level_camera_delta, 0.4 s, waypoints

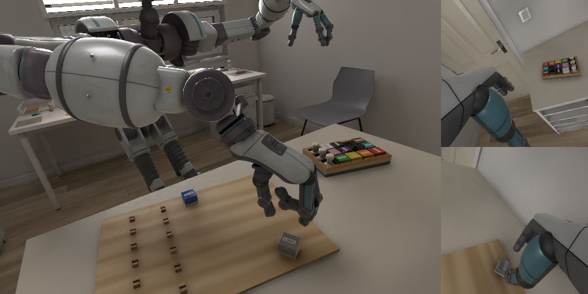R 91 327 361, 4 100 -2, 86 -4 -52, 26, tips 21 26 153, 22 89 154, 9 54 92. L 331 102 1063, 0 100 0, -70 0 71, 119, tips 22 14 152, 30 -130 154, 6 -130 154. Camera 425, -4 44 89, 100 10 0

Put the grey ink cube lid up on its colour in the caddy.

R494499491500500500501t500501500i500500500m500500500 L501499499
